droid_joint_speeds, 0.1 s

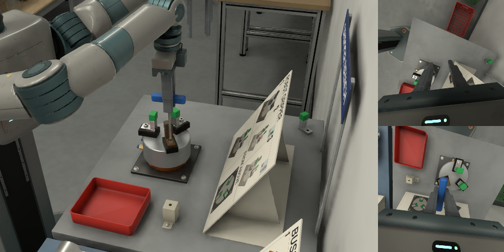R joints 108 -4 -82 84 -72 98 -113, 508 154 238, 0 0 -100, -38 92 0, 17. L joints 138 67 -101 112 120 -113 7, 431 415 326, 0 0 -100, 67 74 0, 44. Torso joints 635. Base. Camera 1092 -637 877, -45 68 -58, 84 55 0

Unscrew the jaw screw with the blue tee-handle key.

[0.22, 0.02, -0.29, 0.00, 0.24, -0.25, 1.98, 1.00, 0.00, 0.00, 0.00, 0.00, 0.00, 0.00, 0.00, 0.66, -0.002, 0.000, 0.000, 0.00]
